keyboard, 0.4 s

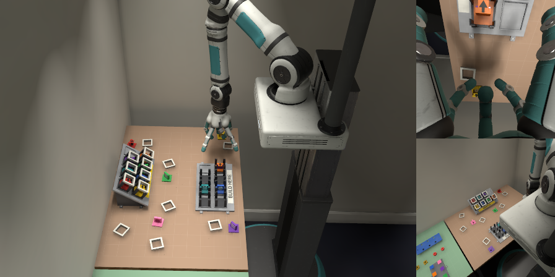R 78 1271 1485, -1 100 0, -63 0 77, 94, tips 0 -119 127, 111 -36 129, 15 22 147, 12 -17 93, -25 -9 147. Base. Camera 2219, 2 65 76, 100 -3 0

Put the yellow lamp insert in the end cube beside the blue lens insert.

> d22 f17 w94
